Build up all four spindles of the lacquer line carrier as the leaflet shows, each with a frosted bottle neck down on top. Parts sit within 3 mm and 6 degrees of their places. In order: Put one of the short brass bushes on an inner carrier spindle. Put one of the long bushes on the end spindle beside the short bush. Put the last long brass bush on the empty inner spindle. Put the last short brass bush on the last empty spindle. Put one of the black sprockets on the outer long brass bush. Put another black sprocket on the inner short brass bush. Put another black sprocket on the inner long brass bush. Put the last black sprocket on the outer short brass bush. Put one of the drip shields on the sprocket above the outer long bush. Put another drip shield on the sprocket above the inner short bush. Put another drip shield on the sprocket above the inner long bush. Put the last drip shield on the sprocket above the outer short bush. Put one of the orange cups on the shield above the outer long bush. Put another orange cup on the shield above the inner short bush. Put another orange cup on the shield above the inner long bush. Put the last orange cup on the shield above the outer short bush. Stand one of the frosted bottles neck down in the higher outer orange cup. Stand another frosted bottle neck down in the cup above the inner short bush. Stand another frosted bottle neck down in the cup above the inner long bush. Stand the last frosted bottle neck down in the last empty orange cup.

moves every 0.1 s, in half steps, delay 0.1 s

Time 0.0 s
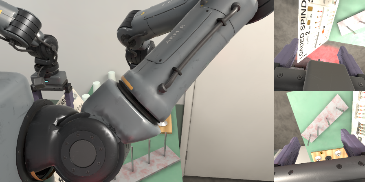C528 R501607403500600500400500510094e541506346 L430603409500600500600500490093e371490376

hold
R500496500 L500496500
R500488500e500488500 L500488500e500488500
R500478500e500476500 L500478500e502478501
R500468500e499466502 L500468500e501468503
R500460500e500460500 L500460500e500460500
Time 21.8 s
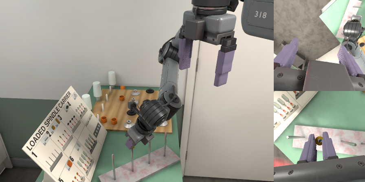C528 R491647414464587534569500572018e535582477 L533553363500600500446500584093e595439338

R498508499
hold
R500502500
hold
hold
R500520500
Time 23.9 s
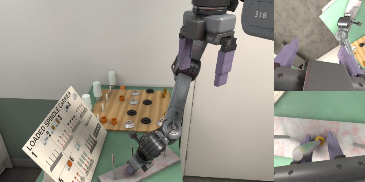C528 R491678414464587534569500572035e548589463 L534553363500600500446500584093e595440338

hold
R509478491
R516456483
R516440483
R514430489
R509428495
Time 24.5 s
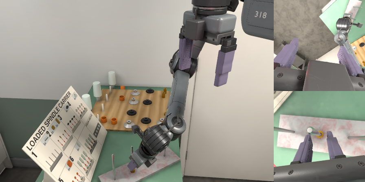C528 R494666410464587534569500572035e543587468 L534553363500600500446500584093e595440338

R504428502
R501416507
R502406514500502500500
R506412527500506500500e452466540
R509428539503508499500
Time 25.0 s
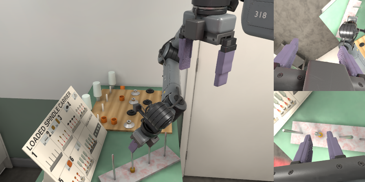C528 R496643413464587534570501571035e531580478 L533553363500600500446500584093e595440338

R511460549503508499500
R513490558501508498503
R521508577500512500500
R524512594500516500500
R525514603502516501500
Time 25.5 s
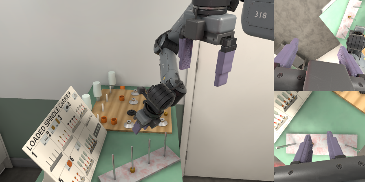C528 R500639432468587538577500564035e532574494 L533553363500600500446500584093e595440338

R525514603502516501500
R526514604500516500500e529474568
R526516605500516500500e533474563
R526516604500516500500e540478557
R526514604501516498500
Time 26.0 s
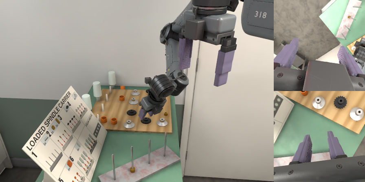C528 R508643464475587542587500550038e541568513 L533553363500600500446500584093e595439338

R526514604503516499500e568488550
R526516599502516501503e596498545
R526516599500516500500e626508532
R527516602500516500500e647518508
R526516604502516501500
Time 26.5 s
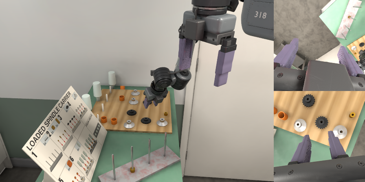C528 R514647489482587545593500537041e572569522 L533553363500600500446500584093e595440338

R526516604502516501500e670526446
R526516605501516503500e661526418
R527516608502516501500e629526402
R527516606502514501500e588526399
R527516602501514503500
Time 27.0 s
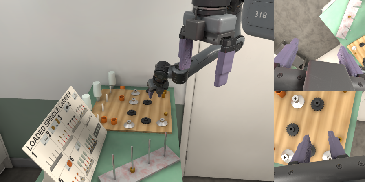C528 R521650518489587548597499523041e609576500 L533553363500600500446500584093e595440338

R528518600499516502500
R526516599500516500503
R526516599500516500500
R529516598500516500500
R529516594499516502500
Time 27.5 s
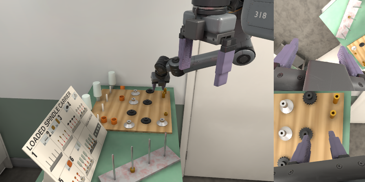C528 R530655550498587550600499506044e610582485 L534553363500600500446500584093e595440338

R524518589499514502500e461518489
R519522576500512500500e460516502
R513530558500510500500
R510538537500506500500
R503540517
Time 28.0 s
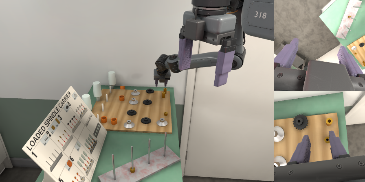C528 R534662566502587549600500497044e601586485 L534553363500600500446500584093e595440338

R500526504
hold
hold
hold
hold
R513512490
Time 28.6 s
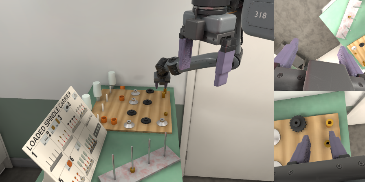C528 R534665567502587550600500497044e599586486 L533553363500600500446500584093e595440338

R523524482
R523538482
R511544490
R504540495
R501530498
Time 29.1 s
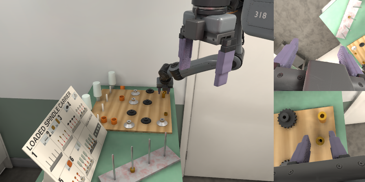C528 R538675563502587550600500497044e600586485 L534553363500600500446500584093e595440338

R500514500e488504497
hold
hold
R500500500500500500466
hold
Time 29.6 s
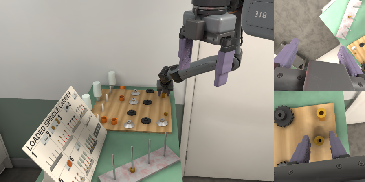C528 R538677563502587550600500497044e598587484 L534553363500600500446500584093e595440338

R500500500
hold
hold
hold
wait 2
R500476500
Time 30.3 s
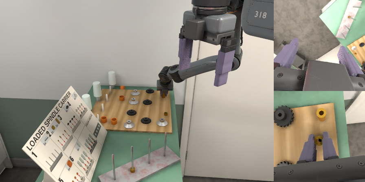C528 R538677563502587550600500497019e599587484 L534553363500600500446500584093e595440338

R498452495
R491440476
R481442454
R475458443500494500500e525494487
R473478438500486500500e522494490
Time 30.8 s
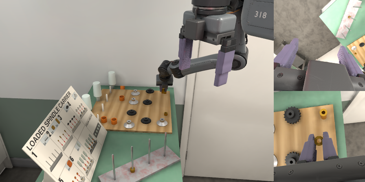C528 R535663555500587550600500499019e606585481 L533553363500600500446500584093e595440338

R468488425500484500500e522490499
R464488414500484500500e518490508
R461486406500484500500e512490518
R461484406500486500500e502490529
R461484406500486500500e488492541
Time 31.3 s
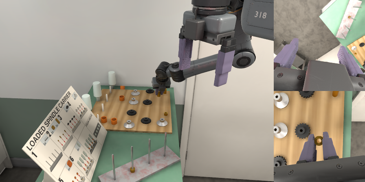C528 R525659531493587549599500514019e610582485 L534553363500600500446500584093e595440338

R461486406500486500500e476494549
R461486406500486500500e458496556
R459484405498486499500
R459486405499486497500
R460486403501486498500
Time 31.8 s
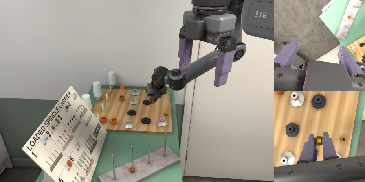C528 R516655507487587548597500526019e597581501 L534553363500600500446500584093e595440338

R457484404500486500500e366484570
R459484405498486499500e358474559
R458484407498486499500e367472538
R458484407500486500500e385482508
R460484403500486500500
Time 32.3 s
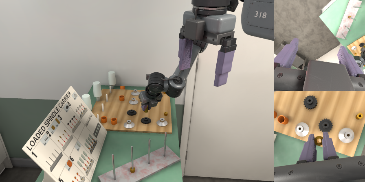C528 R505651481480587546592500539019e560574514 L533553363500600500446500584093e595440338

R458482403498486499500
R456482402498486499500
R456482402498486499500
R458482403500486500500
R460484403500486500500
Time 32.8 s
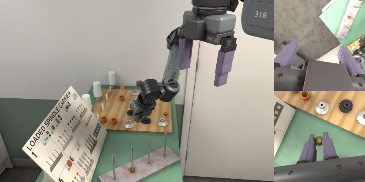C528 R495647455475587543586499551019e542576501 L533553363500600500446500584093e595439338

R460484403498486499500
R462484402498486499500
R461484404499484502500e464510427
R461484404499484502500e468508425
R461484406500486500500e478508422
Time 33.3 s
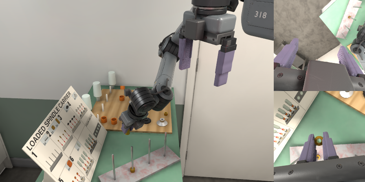C528 R484643428469587539578500563019e532579482 L534553363500600500446500584093e595440338

R464486409500486500500e484506423
R467486417498488499500e487502431
R472490429498490499500
R480502447499492502500
R487514466499494502500
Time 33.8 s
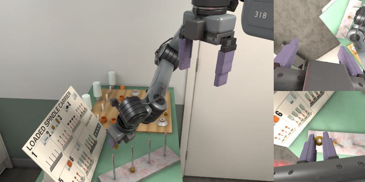C528 R475640404465587535570500571019e530580463 L533553363500600500446500584093e595440338

R496512485
hold
R497500501
hold
hold
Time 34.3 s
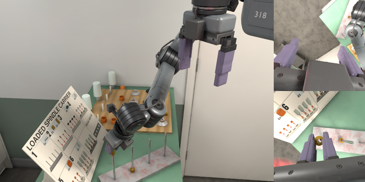C528 R474642403464587534569500572019e531581461 L534553363500600500446500584093e595440338

R502504501
R501508503
R501512503
R499512502
R499510502
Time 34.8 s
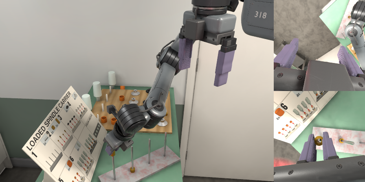C528 R474644403464587534569500572019e532582461 L534553363500600500446500584093e595440338

R500510500
R500510500
R500508500
hold
R500502500
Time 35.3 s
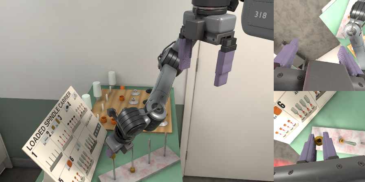C528 R474646403464587535569500572019e533582460 L534553363500600500446500584093e595440338

hold
hold
R498520499
R498542499
R500558500
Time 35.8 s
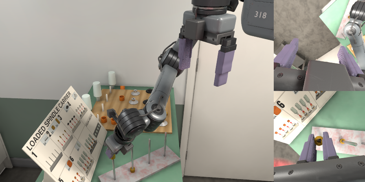C528 R474651403464587535569500572019e535583458 L534553363500600500446500584093e595440338

R500562500
R500562500
R500562500
R500562500e520502461
R500558500e516500459
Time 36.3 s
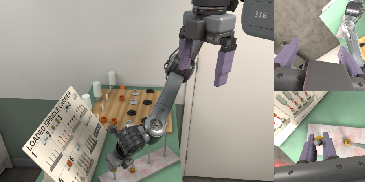C528 R474667403464587535569500572019e541585449 L534553363500600500446500584093e595439338

R500544500
R500530500500500500516
R500516500
hold
hold
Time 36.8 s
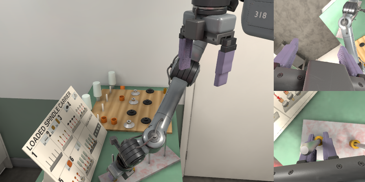C528 R474676403464587535569500572034e542584443 L533553363500600500446500584093e595440338

hold
hold
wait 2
R509478491
R516456483
R519442482
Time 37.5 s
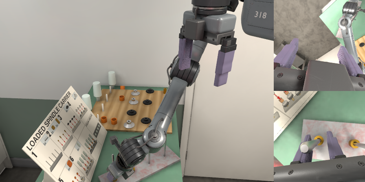C528 R475673402464587535569500572035e542585446 L533553363500600500446500584093e595440338

R515434487
R507430494
R504428502
R502416510500502500500
R505406518
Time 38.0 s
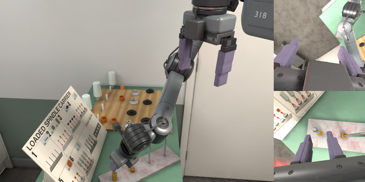C528 R478654400464587534569500572035e535584457 L534553363500600500446500584093e595440338

R512422538500506500500
R520450555501508498500
R523480561503510499500e485486554
R521498562502510501503e493488550
R526508575500510500500e504492561
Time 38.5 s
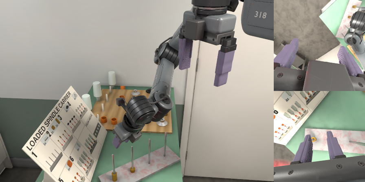C528 R483640414466587537574500567035e529579473 L533553363500600500446500584093e595439338

R532512591501514498500e513492574
R535512599501514498500e518488578
R535512599500514500500
R535512599502514501500
R535512599502514501500
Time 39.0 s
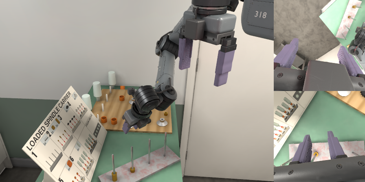C528 R491643438471587540581500558038e534575495 L533553363500600500446500584093e595439338

R537512599500516500500
R537514599500516500500
R535514599500514500500
R535512599503514499500
R538512598503514499500e577492549
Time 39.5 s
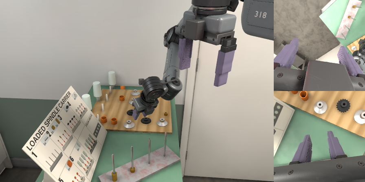C528 R501646465477587544589500546038e548572512 L534553363500600500446500584093e595439338

R536512597500514500503
R538514598500514500500
R536514597502514501500e629512509
R535514599502514501500
R537514599502514501500
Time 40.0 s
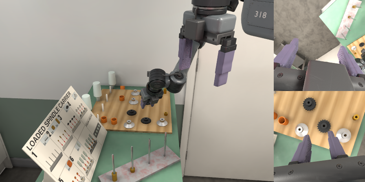C528 R511649492484587546594500534041e581574516 L533553363500600500446500584093e595440338

R535512599499514502500
R537512599500514500500
R540514598502514501500
R533514598501512503500
R537516595500514500500e537518420
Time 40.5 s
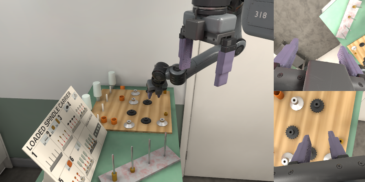C528 R522653523491587549598500519041e610578494 L533553363500600500446500584093e595440338

R537514593500514500500
R535514594499514502500
R535514594499514502503
R536514592500514500500
R535514594500514500500e472516490
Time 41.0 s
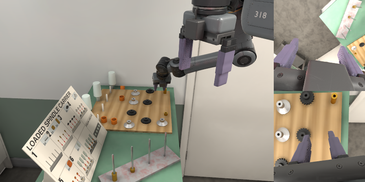C528 R531656548497587549600500507041e610583482 L534553363500600500446500584093e595440338

R534512596500514500500e466516498
R534512592500514500500
R530514581502512501500
R524518563502510501500
R514526541500506500500
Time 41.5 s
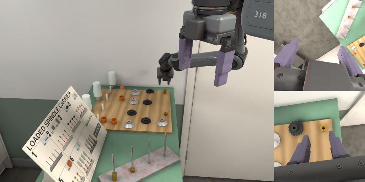C528 R540660572503587550600500494044e601586486 L534553363500600500446500584093e595440338

R507534523
R503524508
hold
hold
R502516501
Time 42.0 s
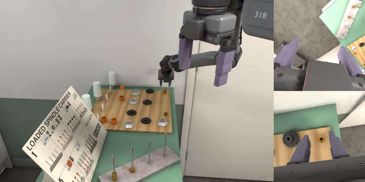C528 R542665576504587550600500493044e599586488 L534553363500600500446500584093e595440338

R503532503
R501538503
R500540500e478504501
R500534500
R498524499
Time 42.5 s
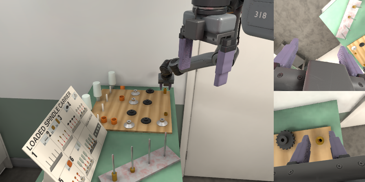C528 R542675577504587549600500493044e594586489 L533553363500600500446500584093e595439338

R502512501
hold
R500500500
R500500500500500500465
hold
hold
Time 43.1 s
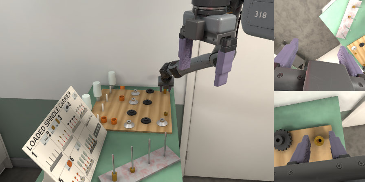C528 R542677577504587550600500493043e593586490 L534553363500600500446500584093e595439338

hold
hold
hold
hold
hold
Re507496510
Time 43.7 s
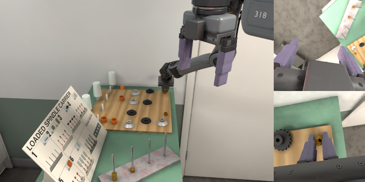C528 R542677577504587550600500493018e593586490 L534553363500600500446500584093e595439338

R497500501e516486527
Re523478541
Re522474545
Re520472544
Re515470544
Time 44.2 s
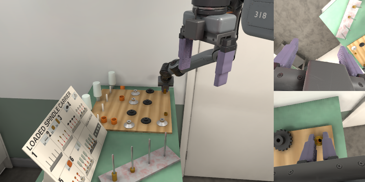C528 R542677577504587550600500493018e598581500 L534553363500600500446500584093e595440338

R501494498e514472541
R501472498e523478523
R499450493
R494440469
R489442447500498500500
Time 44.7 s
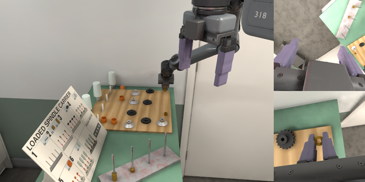C528 R542667574504587550600500493018e606575504 L534553363500600500446500584093e595440338

R485460434500490500500
R483478429500482500500
R479486414500480500500
R476486402500482500500
R475484397500484500500e522482505
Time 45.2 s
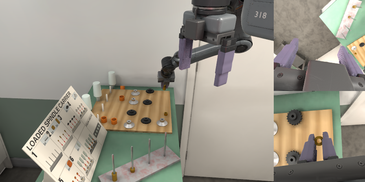C528 R537660555497587550600500505018e616571502 L534553363500600500446500584093e595440338

R475482399500482500500e513482515
R474484396500482500500e500478530
R474484396500484500500e484476546
R475484397500484500500
R475482397498482499500
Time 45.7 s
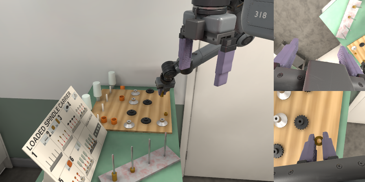C528 R530655523488586549597500523018e613564513 L534553363500600500446500584093e595440338

R474482395498482499500
R474484395500482500500
R474484395500482500500
R474482395498484499500
R474482395498484499500
